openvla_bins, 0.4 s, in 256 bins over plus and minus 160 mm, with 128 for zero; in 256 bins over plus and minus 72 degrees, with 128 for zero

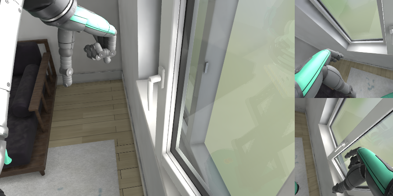R -114 -60 452, -4 79 61, 56 -49 67, 63, tips 15 -7 124, 15 99 125, 6 44 74, -10 40 67, -21 39 60. L -303 -254 603, -1 79 61, -56 50 -66, 96, tips 15 12 123, 21 -106 124, 4 -106 125, -13 -107 122, -28 -104 102. Camera 1704, 1 -79 -61

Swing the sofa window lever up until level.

116 134 142 131 110 145 91 128 140 128 128 116 128 128 128 128 128 128 128 128 128 128 128 128 128 128 128 128 255 128 128 128 128 128 128 128 128 128 128 128 128 128 128 128
